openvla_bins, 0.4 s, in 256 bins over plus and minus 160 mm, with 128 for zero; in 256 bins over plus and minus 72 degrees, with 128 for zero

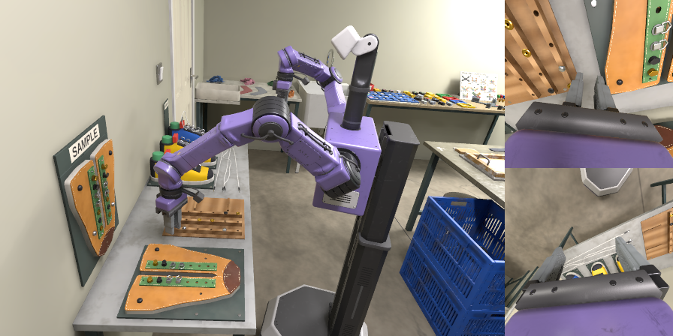R 123 -250 1376, -8 89 45, -25 42 -87, 94. L -251 187 1027, -8 89 45, -41 38 -83, 24. Base. Camera 707, 8 -89 -45

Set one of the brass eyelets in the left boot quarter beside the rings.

128 128 128 128 128 128 255 117 121 150 130 103 115 64 128 128 128
